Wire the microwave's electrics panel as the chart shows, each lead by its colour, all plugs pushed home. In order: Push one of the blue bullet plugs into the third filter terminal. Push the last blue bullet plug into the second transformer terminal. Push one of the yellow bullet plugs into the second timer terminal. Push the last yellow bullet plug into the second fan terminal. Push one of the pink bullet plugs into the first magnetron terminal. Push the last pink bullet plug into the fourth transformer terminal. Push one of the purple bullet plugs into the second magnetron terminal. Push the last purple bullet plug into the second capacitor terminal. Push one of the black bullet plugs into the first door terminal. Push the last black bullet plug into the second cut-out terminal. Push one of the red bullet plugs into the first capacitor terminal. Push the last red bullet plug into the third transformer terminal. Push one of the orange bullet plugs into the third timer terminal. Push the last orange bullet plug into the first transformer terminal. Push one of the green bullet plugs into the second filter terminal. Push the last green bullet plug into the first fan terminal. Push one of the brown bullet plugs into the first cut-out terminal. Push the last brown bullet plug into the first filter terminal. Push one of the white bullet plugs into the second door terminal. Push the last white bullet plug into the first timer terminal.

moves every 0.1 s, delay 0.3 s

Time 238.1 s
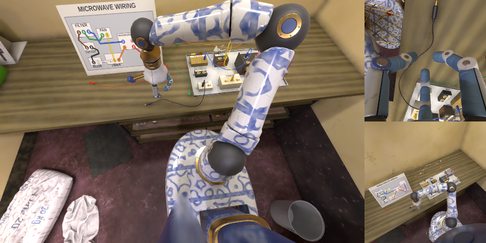C566 R475626344502600500504499600030t500477646i520512646m480511646e552549326 E493566

R486509498499469499500e488516516
R486509498499470499500e488516515
R487510498499472500500e488515513
R488511499500475500500e489514511
R492513499500482500500
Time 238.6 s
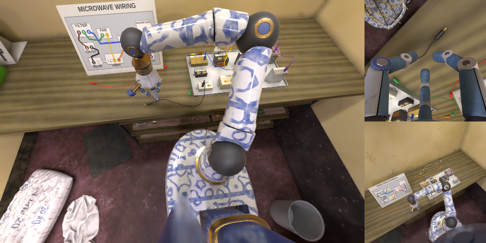C566 R467631343504600501449501586030t500477646i520512646m480511646e546558336 E493566

R495513499500491500500
R499509500500496500500
hold
hold
R500499499500501500500
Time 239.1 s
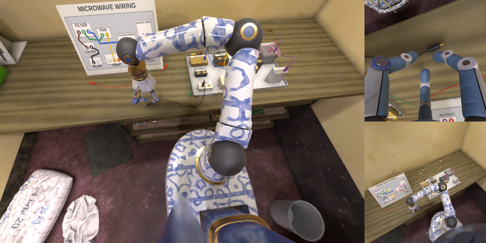C566 R462638342504600502424502565030t500477646i520512646m480511646e541564341 E493566

hold
R500500500
Rt500504500i510505500m503498500
hold
Ri510505500
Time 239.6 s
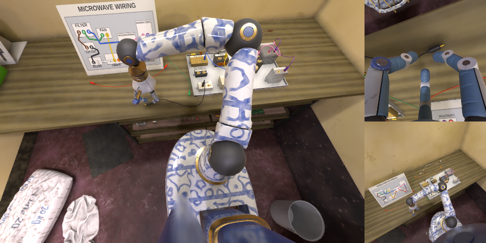C566 R462638342504600502424502565030t500477646i520512646m480511646e541564341 E493566

Ri508505500
Rm501500500
hold
hold
hold
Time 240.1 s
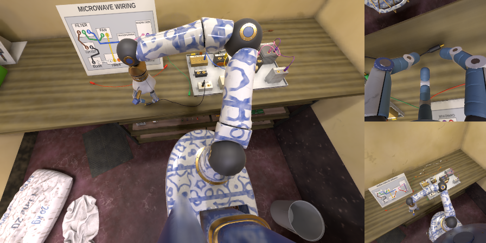C566 R462638342504600502424502565034t500481646i532518647m483509646e541565341 E493566

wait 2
R499506501500501500500
R498513503500502500500
R498518504500502500500
R499519503500502500500
R499517502500502500500
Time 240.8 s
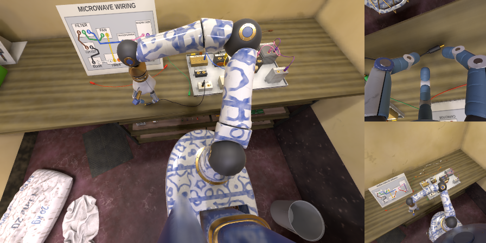C566 R462640343504600501425502566036t500481646i534520647m483510646e540565342 E493566

R500513501
R500508500
hold
Ri502499502
Ri501498503
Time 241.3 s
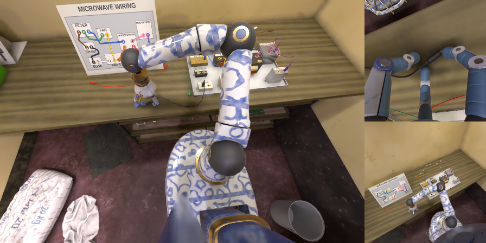C566 R461648344504600501426502568036t500481646i534520646m483510646e538568344 E493566

Rt500507501i500497503m507496501
Rt500510501i500496503
R502504500t500509500i502497503m507496500
Ri504498502m508495498
Ri506499502m505497499
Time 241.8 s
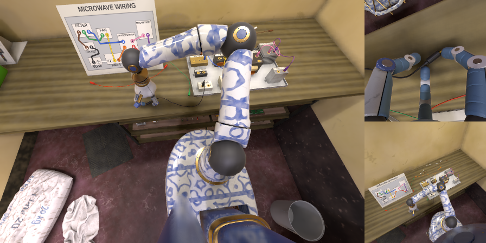C566 R461648344503600501427501568030t500485647i533519646m486508647e539568344 E493566

Rt500502499i507499501m502499499
Rt500503499i508500500
Rt500504499i509500500
Rt500504499
Rt500502499i509500501
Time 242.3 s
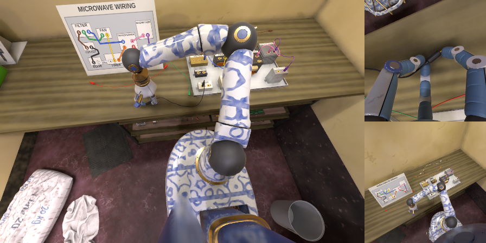C566 R461647344502600501427501568021t500491647i533519647m493504647e539568344 E493566

Rt500499500i508499502
Ri505498502m500499500
Rt500499500i503497503
Ri501496503
R501503499500499499500i500495503e499504503
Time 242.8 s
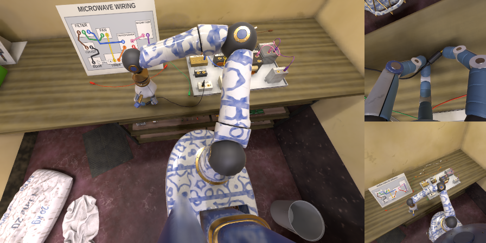C566 R461648344503600501427501568021t500493646i535520645m493505647e539568344 E493566

R502503500499500503500i501496503
R503503500497500507500i503497502
R504501500495499514500i505498501
R504499501493499521500i505499499
R505499501492500525500i502502498m501499500e556520493
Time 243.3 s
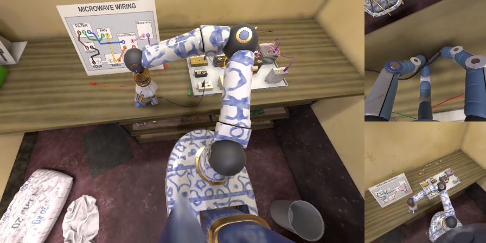C566 R461648344499600500427499568021t500492647i533519648m492505647e541569344 E493566

R505498501492500526500i499503498e554513486
R504498501493500524500i497502499e545511485
R503498501494500519500e534512488
R501499501496500511500
R500499501499500505500
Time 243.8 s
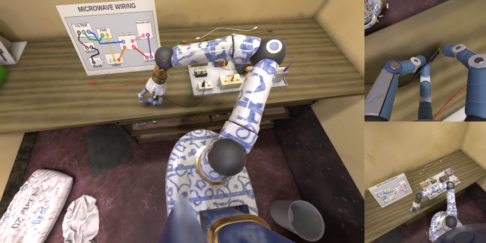C566 R462647344460591488431479569022t500492646i536519646m493504647e564577342 E493566

R500500501500500501500
R501500500
hold
Rt500502500i498499500m502499500
Rt500504500i496498500m505497500
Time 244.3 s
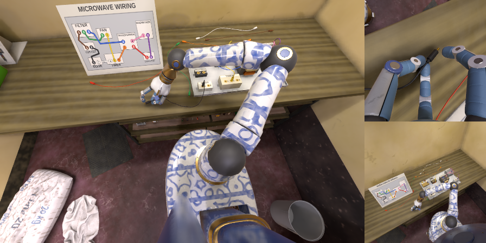C566 R462646344448584484434473570021t500492646i535519646m493504647e574581339 E493566

Rt500505500i496498500
Rt500506500i496498500m506496499
Rt500506499i496498500
Ri496498500
Ri496498500
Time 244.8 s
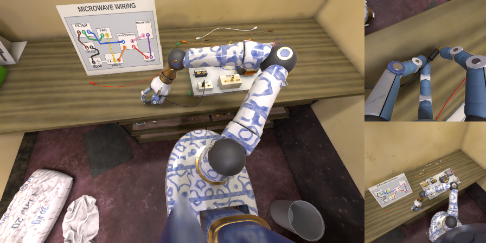C566 R462646344448584484434473570016t500494648i531518646m494504648e574581339 E493566

Ri496498500
Ri496498500
Ri496498500
Ri496498500
Ri496498500
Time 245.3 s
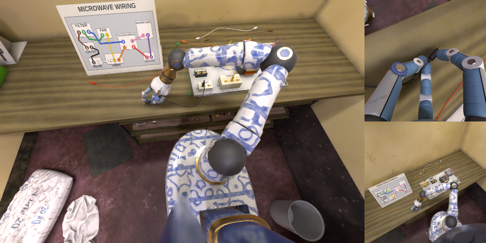C566 R462646344448584484434473570012t500495648i525515646m495505649e574581339 E493566

Ri496498500
Ri496498500
Ri496498500
Ri496497500
Rt500504498i496497500
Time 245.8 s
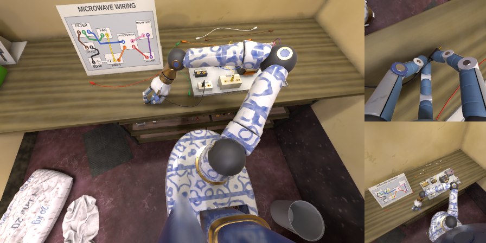C566 R462646344448584484434473570007t500495648i520512646m495505649e574581339 E493566

Rt500508496i496497498m510493494
Rt500511494i492495495m514490491
Rt500514492i488493493m518488488
Rt500510495i494497497m514490492
Ri496498498m512490492
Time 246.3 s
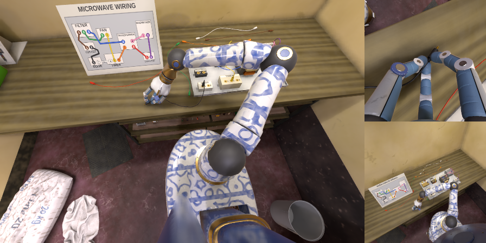C566 R462646344448584484434473570005t500496648i517509647m495505649e574581339 E493566

hold
hold
R499490500502499499500
R500478500504498498500
R505464503507496496500i496498499m513489492
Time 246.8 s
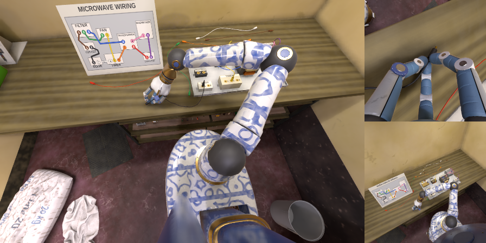C566 R462646344448584484434473570003t500496648i515508645m495506649e574581339 E493566

R512456508509494494500m512489492
R525458516512492491500
R537466524514490490500e511485483
R545472529514489489500e514491484
R547476532514489488500e512491484
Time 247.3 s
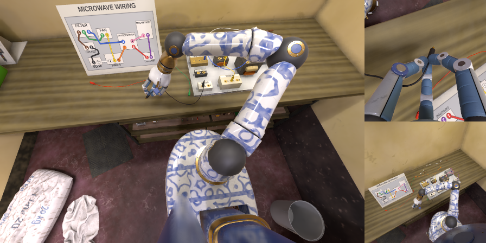C566 R466631347455589491428470562001t500497648i513507644m496507650e573572335 E493566

R547478532514489487500e510489484
R548479532514489487500e509491485
R549481533514489486500e508492486
R549484533513488485500e507493487
R549489534512488484500e507495488
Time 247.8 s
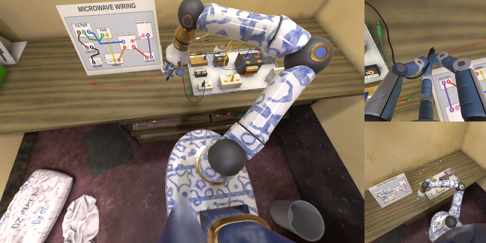C566 R490617363474596507412473538001t500497648i513507645m496507650e580566326 E493566

R551495534512488484500e508498489
R550504534512488483500e510501491
R547514531512488482500e510504493
R533530522510488484500e509508497
R517542512507490487500e507511502
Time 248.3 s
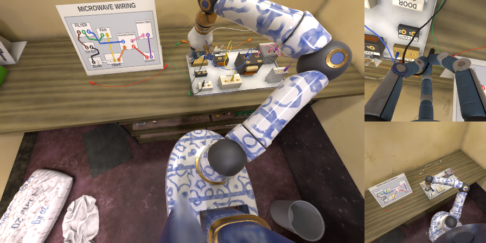C566 R516611381495596526401491513001t500497648i513507645m496507650e585563319 E493566

R506539505504493491500
R501528501502495495500
R500514499
R500505499501499499500
hold
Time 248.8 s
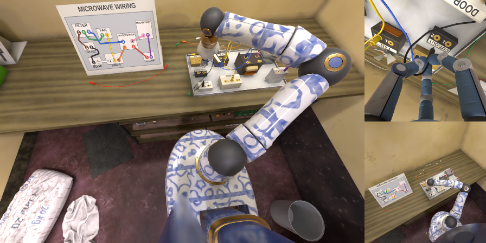C566 R529627389510592538401513496001t500497648i513507645m496507650e589568318 E493566

R500500500
hold
R502502497498500502500
R504504495497500503500
R504504496498500503500
R502504498
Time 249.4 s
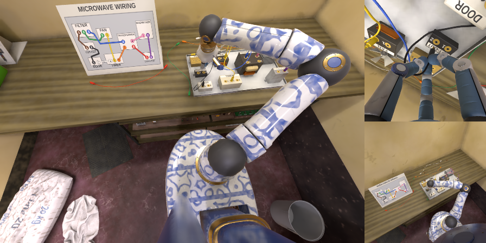C566 R529629389511591540401514495001t500497648i513507645m496507650e589568319 E493566

R500504500499500501500
R500503501
R499502502
R499502502
R499502502
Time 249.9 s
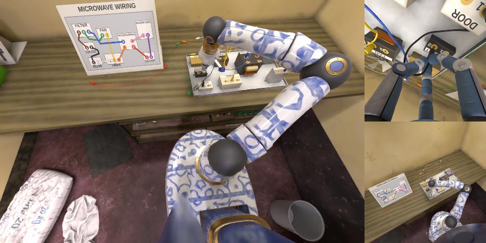C566 R530632388507593537401510494001t500497648i513507645m496507650e591570318 E493566

R500502501
R500503500
R500503500
R500502500
Rt500508496
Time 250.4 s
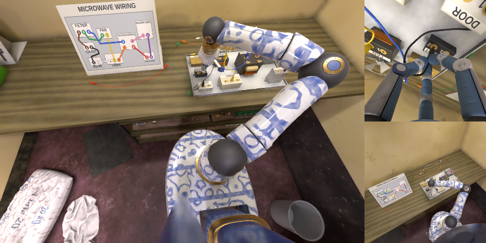C566 R529633388507593536401510494001t500497648i513507645m496507650e591571319 E493566

hold
hold
R500502500
R500504500
hold
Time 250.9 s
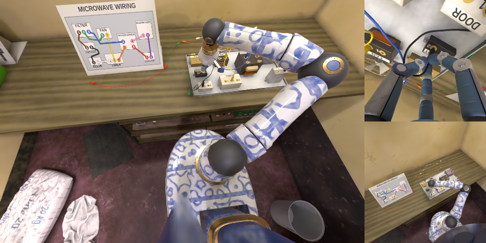C566 R529634388507593536401510494000t500497648i513507644m496507649e591571319 E493566

hold
hold
R498502499492500501500t500507496m510490493e497507509
R496503499484500503500t500501498i497499501m504494495
R497503501480500504500t500494499i496498502m497498497
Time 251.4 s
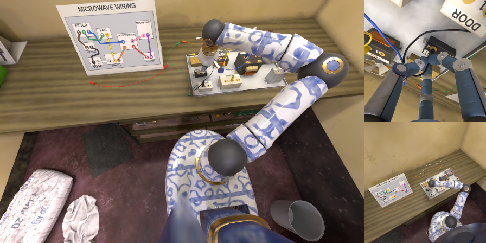C566 R529634388507593536401510494000t500498648i513507644m496507649e591571319 E493566

R499502502481500504500t500492500m495499498
R500501502488500503500t500493500i495499501m496501499
Rt500495500i496500500m497501499
Rt500499500i497500500
Ri497500500m500501499
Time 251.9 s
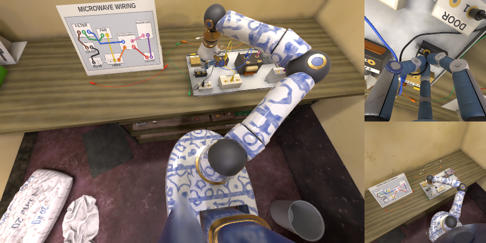C566 R528635388502599510400503493004t500492647i511505646m492504647e587575326 E493566

Rt500501500
Rm502501500
Rt500502500i498499499m500501500
Rt500505500i499499499
R500499500t500505500
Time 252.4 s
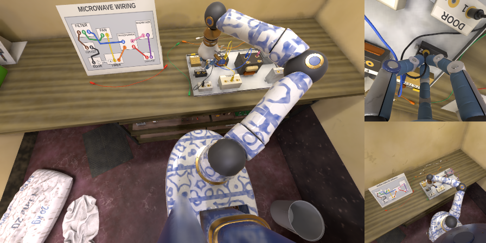C566 R528635388501600509400502492005t500490647i508505647m489505646e586576327 E493566

Rt500505500i500499500
Rt500501499i498498499m503499499
R501501501t500505497i493495496m508496496
R502504502t500507496i490493494m511494495
R501507502
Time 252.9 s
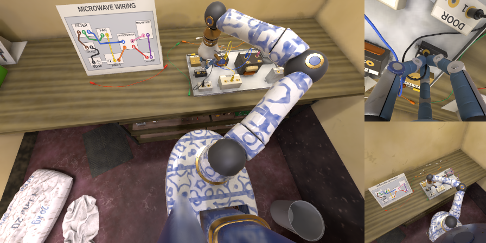C566 R528635388501600509400502493003t500494647i507505647m488506647e586576327 E493566

R501510501i490495495m511495495
R500511501t500508496i489494494m512495494
R500511501t500509495i487493493m513494493
R500511502i487493492
hold
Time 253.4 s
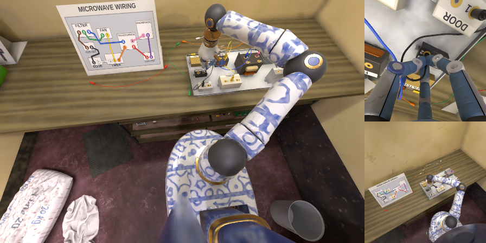C566 R529637388501600509400502492000t500495646i507503646m489505646e587577327 E493566

R500505502
R500501502i487493493
R500500502
hold
hold
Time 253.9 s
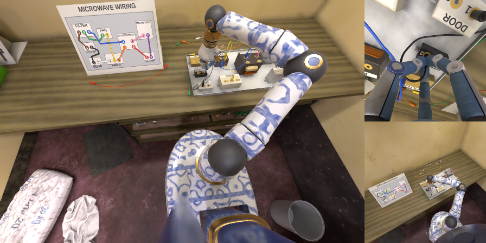C566 R529637388501600508400502492000t500495646i507503646m489505646e587577327 E493566

hold
Rt500504497i492496495m509497495
Rt500492499i503502498m499502498
Rt500486500i512507500m492506500
Rt500483501i513509501m491507501
Ri512508502m492506502
Rt500495501i505503501m496502501
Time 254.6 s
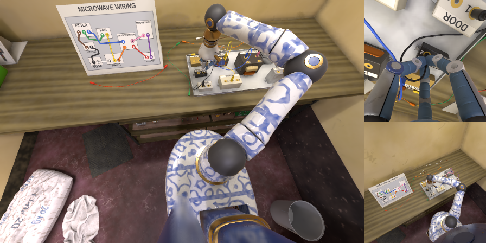C566 R529637388501600508400502492002t500493645i507503646m489505646e587576327 E493566

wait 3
R500499500
hold
R500498500
R500492500e499500501
R500485500
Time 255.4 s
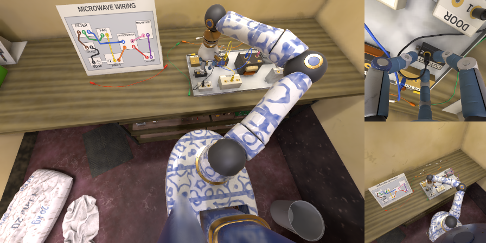C566 R529637388501600509400502492030t500477647i520512647m480511647e587576327 E493566

R500481500499500500500
R500480499
R500478500498500500500
R500477500498500500500
R499477500498500501500
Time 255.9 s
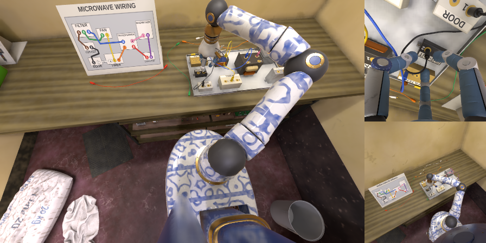C566 R529632388501600508400502493030t500477647i520512647m480511647e586575327 E493566

R499478500498500501500
R500485500498500500500
hold
hold
hold
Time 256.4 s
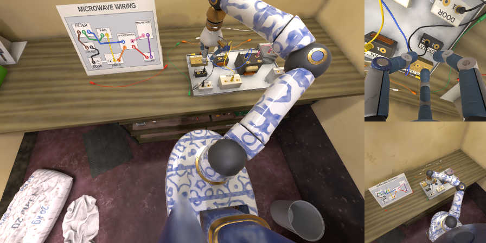C566 R529620388500600505400501493030t500477647i520512647m480511647e583570326 E493566

R500507500e502507503
R500514500499500500500e503510504
R500518501498500500500
R500517501
R500516500498500501500
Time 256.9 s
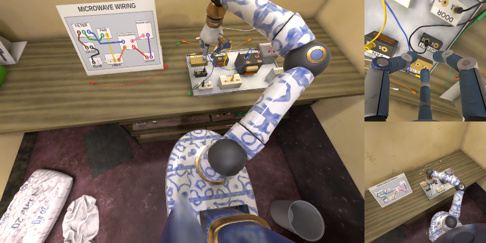C566 R529619388501600504400501493030t500477647i520512647m480511647e582570327 E493566

R500515500
R500515500499500500500
R500514500
R500514500
R500513500
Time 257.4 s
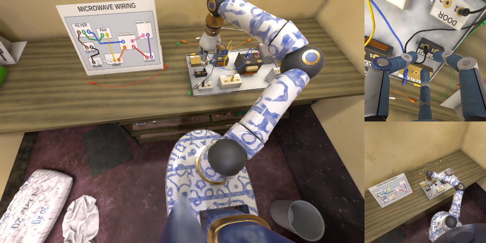C566 R528628388500600501400500492030t500477647i520512647m480511647e583574329 E493566

R500508500
hold
R500500500
hold
hold
